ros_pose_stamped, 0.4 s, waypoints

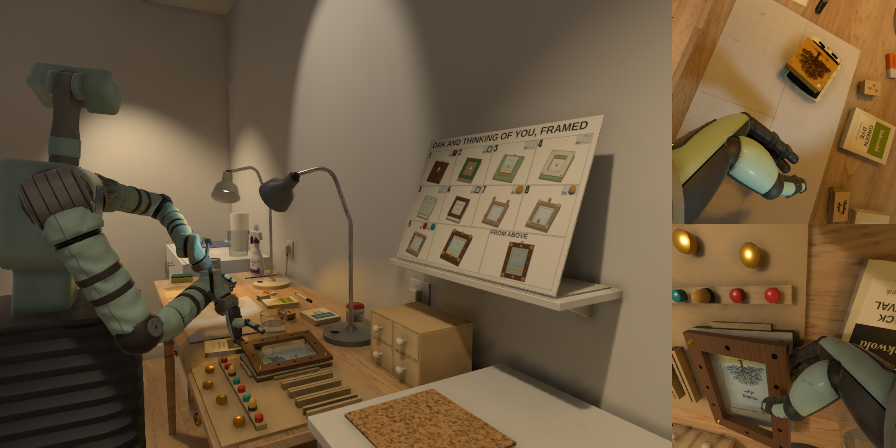R 452 -127 57, 69 -70 -19, -13 14 -98, 27, tips 12 19 105, 18 60 106, 3 58 104. L 447 242 112, 90 -15 -42, 33 -41 85, 13, tips 10 -16 105, 17 -43 105, 3 -42 105. Base. Camera 198 -1168 445, 41 91 -9, 91 -41 -1
right_pose: {position: {x: 0.4520, y: -0.1266, z: 0.0571}, orientation: {x: -0.289, y: 0.714, z: -0.589, w: 0.244}}
right_gripper: {position: 0.0272}
right_thumb: {thumb_x: 0.0125, thumb_y: 0.0194, thumb_z: 0.1048}
right_index: {index_x: 0.0182, index_y: 0.0605, index_z: 0.1057}
right_middle: {middle_x: 0.0028, middle_y: 0.0578, middle_z: 0.1041}
left_pose: {position: {x: 0.4467, y: 0.2425, z: 0.1118}, orientation: {x: 0.729, y: 0.421, z: 0.417, w: 0.345}}
left_gripper: {position: 0.0135}
left_thumb: {thumb_x: 0.0100, thumb_y: -0.0163, thumb_z: 0.1050}
left_index: {index_x: 0.0172, index_y: -0.0431, index_z: 0.1055}
left_middle: {middle_x: 0.0027, middle_y: -0.0416, middle_z: 0.1048}
base: {forward: 0.0000, left: 0.0000, turn_left: 0.000}

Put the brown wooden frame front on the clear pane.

right_pose: {position: {x: 0.4566, y: -0.1338, z: 0.0500}, orientation: {x: -0.342, y: 0.825, z: -0.416, w: 0.172}}
right_gripper: {position: 0.0333}
right_thumb: {thumb_x: 0.0124, thumb_y: 0.0195, thumb_z: 0.1048}
right_index: {index_x: 0.0179, index_y: 0.0585, index_z: 0.1056}
right_middle: {middle_x: 0.0034, middle_y: 0.0699, middle_z: 0.1075}
left_pose: {position: {x: 0.4467, y: 0.2422, z: 0.1121}, orientation: {x: 0.729, y: 0.420, z: 0.417, w: 0.344}}
left_gripper: {position: 0.0132}
left_thumb: {thumb_x: 0.0100, thumb_y: -0.0161, thumb_z: 0.1050}
left_index: {index_x: 0.0172, index_y: -0.0424, index_z: 0.1052}
left_middle: {middle_x: 0.0031, middle_y: -0.0410, middle_z: 0.1046}
